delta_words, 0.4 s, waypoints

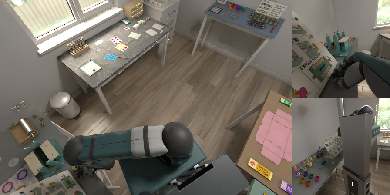R -418 983 49, -53 63 -57, -74 -1 67, 18, tips 16 31 124, 24 63 125, 6 63 125. Base. Head -28 58. Camera 1865, 0 85 53, 100 0 0

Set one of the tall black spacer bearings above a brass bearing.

R left 1 up 1 near 1 tipaway 11 ccw 7 tipright 8 close 1t500499500i500498500m500500500 B500500500
